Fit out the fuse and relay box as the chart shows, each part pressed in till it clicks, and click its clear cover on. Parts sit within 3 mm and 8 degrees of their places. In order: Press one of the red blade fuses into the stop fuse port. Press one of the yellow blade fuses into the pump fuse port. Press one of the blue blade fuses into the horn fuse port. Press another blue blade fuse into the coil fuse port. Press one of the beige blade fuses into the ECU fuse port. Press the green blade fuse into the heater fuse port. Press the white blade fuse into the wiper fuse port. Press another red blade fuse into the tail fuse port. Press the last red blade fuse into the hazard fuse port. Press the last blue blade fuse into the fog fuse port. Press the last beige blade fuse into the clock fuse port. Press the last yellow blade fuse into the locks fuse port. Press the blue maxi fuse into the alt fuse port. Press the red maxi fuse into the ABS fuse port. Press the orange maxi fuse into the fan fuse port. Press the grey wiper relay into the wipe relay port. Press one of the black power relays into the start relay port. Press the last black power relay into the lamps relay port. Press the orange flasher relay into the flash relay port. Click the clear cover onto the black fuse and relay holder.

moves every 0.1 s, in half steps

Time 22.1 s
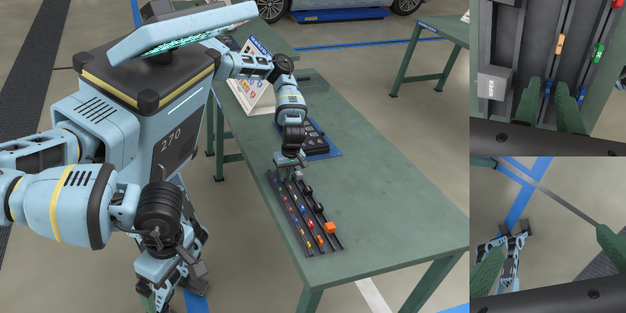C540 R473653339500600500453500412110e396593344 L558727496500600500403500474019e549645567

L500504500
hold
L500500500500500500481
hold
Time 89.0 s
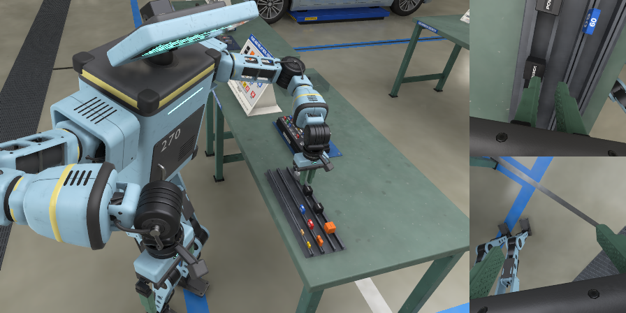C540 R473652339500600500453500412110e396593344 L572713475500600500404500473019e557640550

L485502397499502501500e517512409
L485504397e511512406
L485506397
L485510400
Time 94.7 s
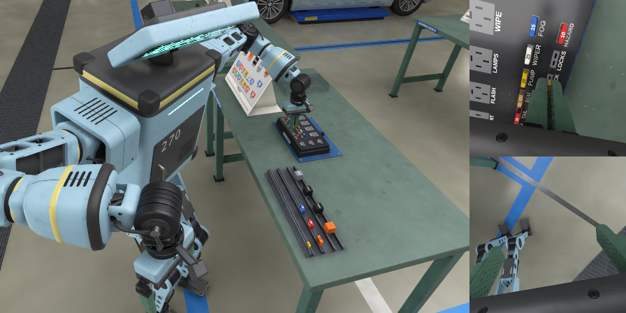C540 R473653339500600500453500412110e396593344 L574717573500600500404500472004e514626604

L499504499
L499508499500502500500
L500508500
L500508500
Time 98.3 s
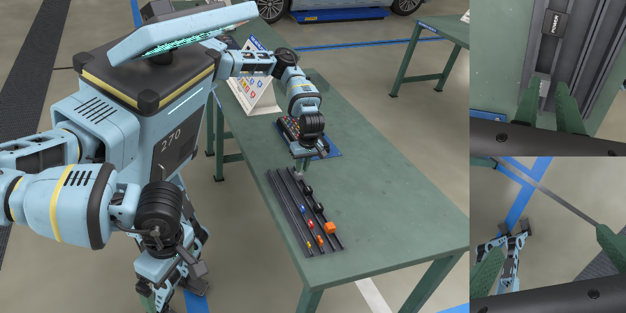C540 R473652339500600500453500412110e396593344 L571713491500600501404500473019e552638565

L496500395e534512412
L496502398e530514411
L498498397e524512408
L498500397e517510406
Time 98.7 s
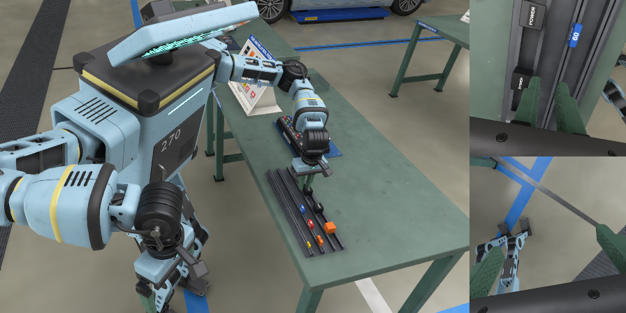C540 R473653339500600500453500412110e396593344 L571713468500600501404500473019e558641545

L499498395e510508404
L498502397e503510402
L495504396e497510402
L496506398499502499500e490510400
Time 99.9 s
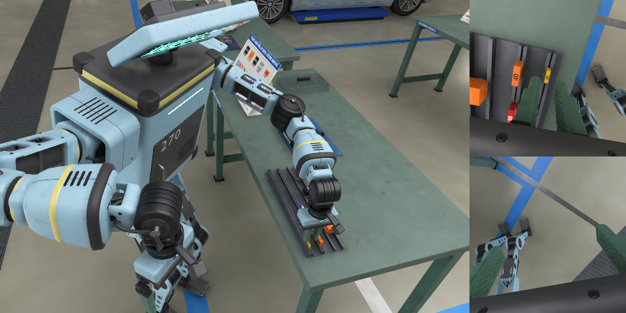C540 R473652339500600500453500412110e396593344 L569718418500600500403500474019e548647491

hold
L500500500
hold
L500510500
L500528500
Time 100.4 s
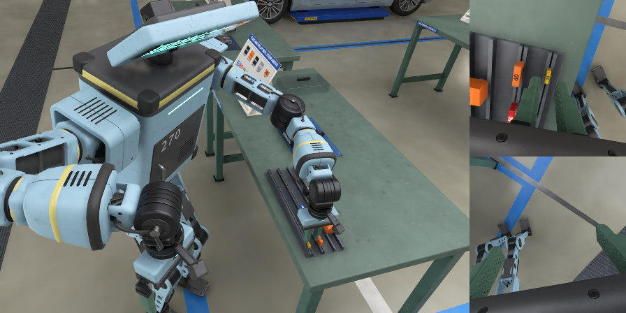C540 R473652339500600500453500412110e396593344 L569719419500600500403500474019e548647491

L499538499
L500538500
L500528500
L500518500
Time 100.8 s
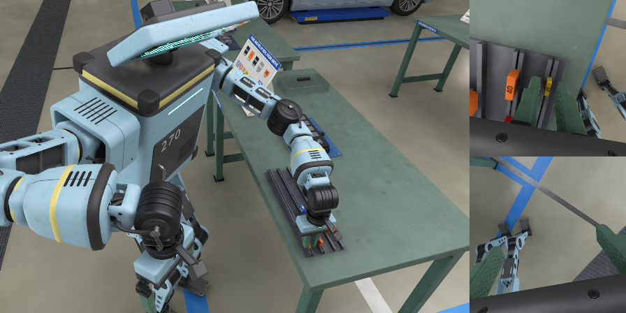C540 R473653339500600500453500412110e396593344 L569727418500600500403500474019e546651489

hold
L500502500
L500500500500500500481
L500500500
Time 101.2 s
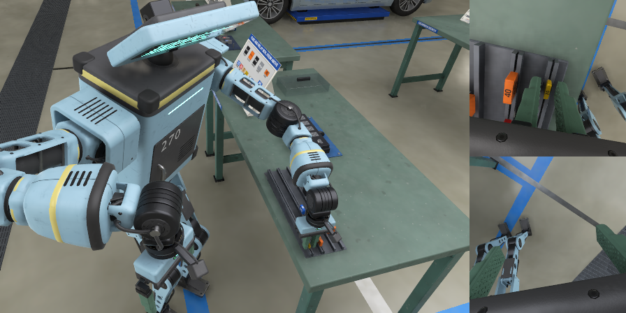C540 R473652339500600500453500412110e396593344 L569728418500600500403500474011e546652489

hold
hold
L500496500
L500474500
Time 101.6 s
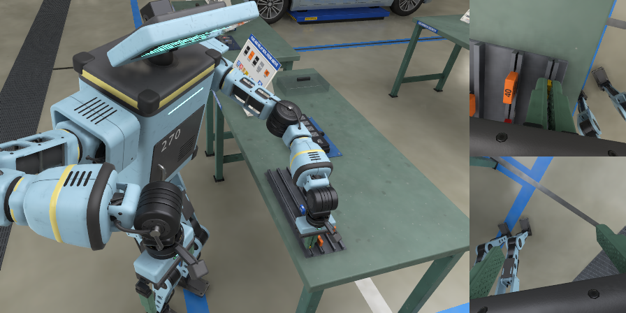C540 R473653339500600500453500412110e396593344 L569727418500600500403500474004e546652489

L500448506
L503432527e535460544
L503432554e542458567
L504452578e541470590
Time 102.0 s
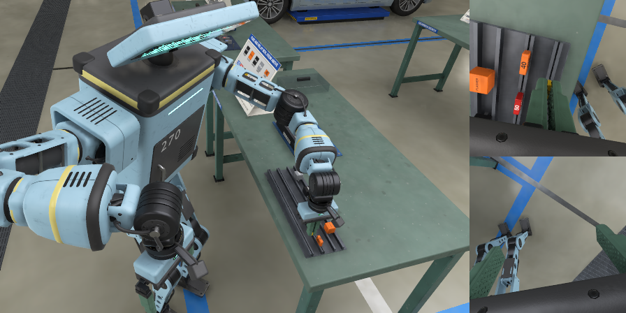C540 R473653339500600500453500412110e396593344 L569714424501600500403501474004e553644498

L504476596e534482602
L504494605500498503500e526492606
L504498605
L504502605
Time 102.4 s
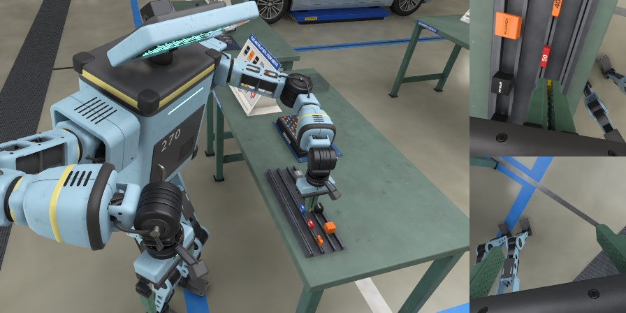C540 R473653339500600500453500412110e396593344 L570711446500600499404500473004e559642521

L505500604
L504502605
L504502605e490488596
L507500605e484484593
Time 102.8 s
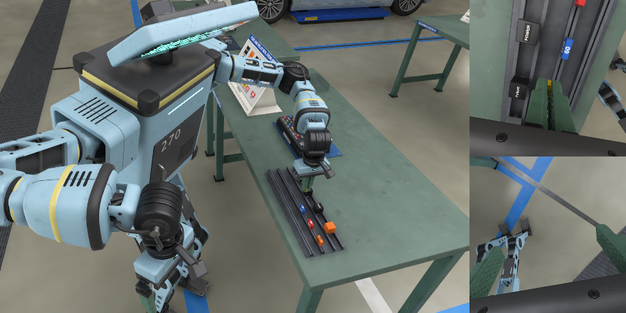C540 R473653339500600500453500412110e396593344 L571711469500600499404500473004e558640544

L507500605e477486594
L505502604
L505502604
L505500604
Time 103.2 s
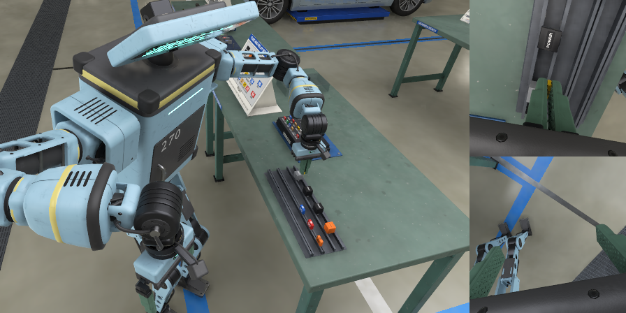C540 R473653339500600500453500412110e396593344 L573711492500600499404500473004e552637564

L504500605
L505500604
L505500604
L505500604501498499500
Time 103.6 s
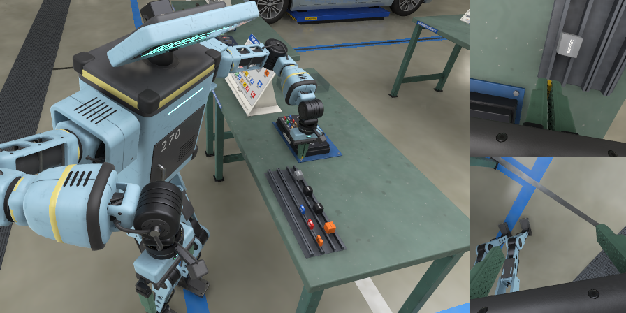C540 R473652339500600500453500412110e396593344 L574711516500600499404500473004e541634582

L505500604
L504500602
L505500604501500501500
L505500604
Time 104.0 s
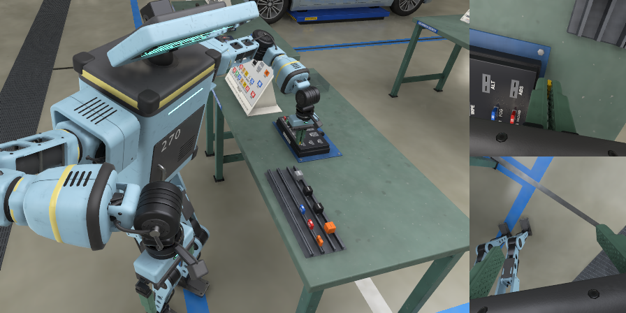C540 R473653339500600500453500412110e396593344 L575711539500600500404500473004e529630594

L505502604
L507506602500498500500
L506514595
L502524571
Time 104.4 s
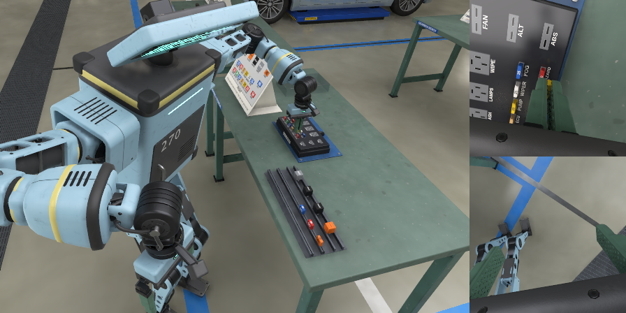C540 R473652339500600500453500412110e396593344 L576712561500600500404500472004e519627601

L501530540
L501522516
hold
L500500500
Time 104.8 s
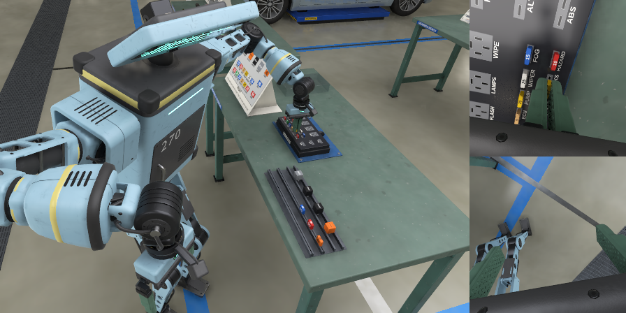C540 R473653339500600500453500412110e396593344 L577717566500600500404500472004e518627602

hold
hold
L500504500
L499508499
L499508499
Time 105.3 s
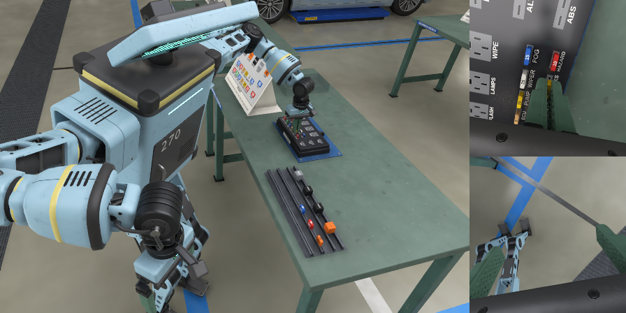C540 R473653339500600500453500412110e396593344 L576718566500600500404500472004e519627601

L500508500
L499512501
L500516500
L500520500
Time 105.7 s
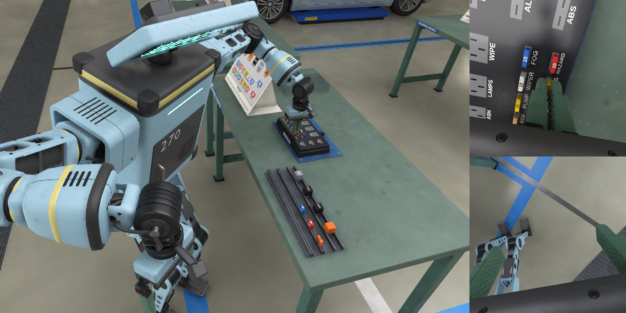C540 R473653339500600500453500412110e396593344 L576719566500600500404500472004e519627601

L500524500
L500522500
hold
hold
L500508500
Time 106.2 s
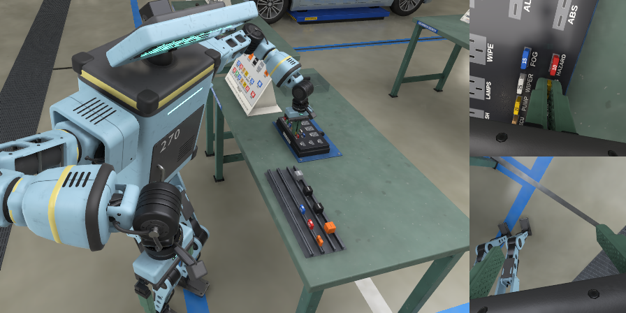C540 R473653339500600500453500412110e396593344 L576720566500600500404500472004e520628601

L500502500
L500500500
L500500500500500500512
hold
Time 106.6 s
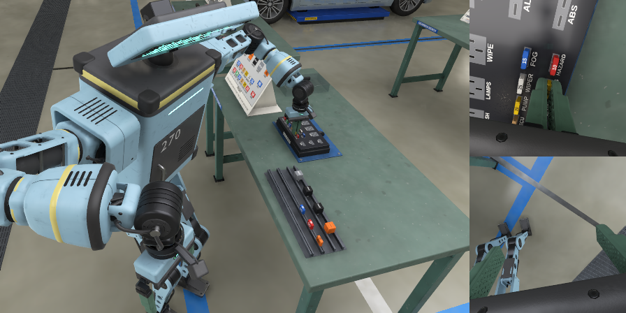C540 R473652339500600500453500412110e396593344 L576720566500600500404500472008e520628601

hold
hold
L500496500
L500480494
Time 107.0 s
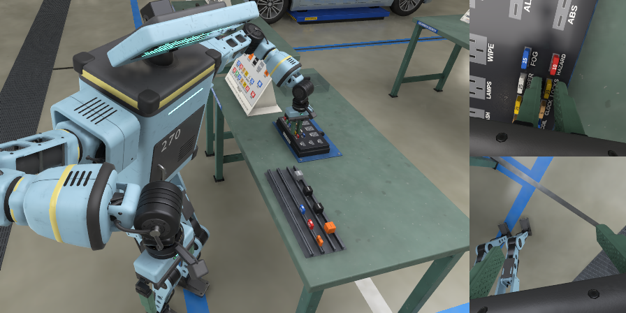C540 R473652339500600500453500412110e396593344 L576719566500600500404500472016e520627601

L499462484
L498466453
L495480421500502500508
L496490401
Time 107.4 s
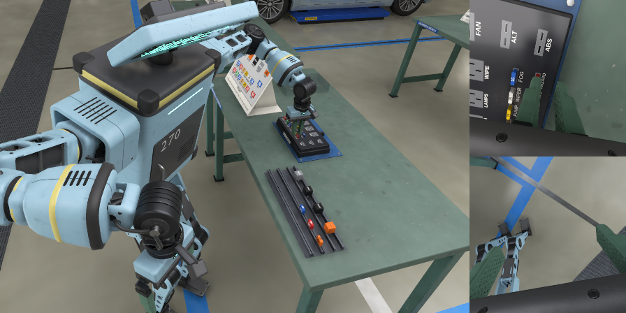C540 R473652339500600500453500412110e396593344 L575713553500600500404500473024e521628600

L493496395
L493500395e554512461
L492502393e559514452
L497498389e561518445
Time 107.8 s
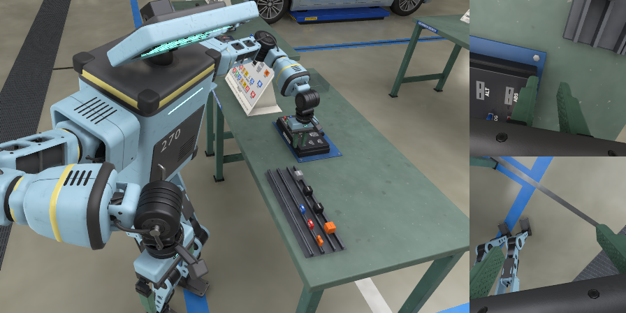C540 R473652339500600500453500412110e396593344 L574713530500600500404500473024e532631591

L492502393e556518443
L493500395e555516439
L493498395e554516432
L492500396e550516427
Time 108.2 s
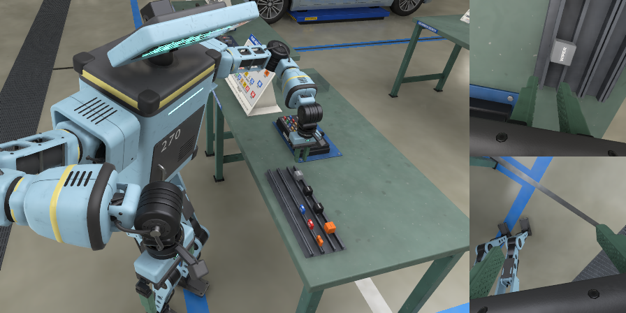C540 R473653339500600500453500412110e396593344 L572713507500600501404500473024e545635577

L493500395497502500500e546518420
L493502395e542516416
L493504395e538516411
L494506392e534516407
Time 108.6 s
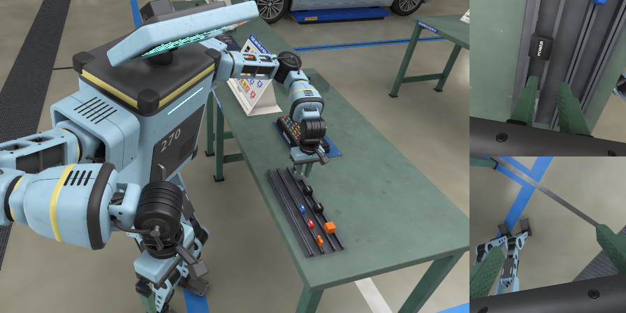C540 R473652339500600500453500412110e396593344 L571713486500600500404500473024e554639558

L493512395e527518405
L493516398
L494518405
L495518423
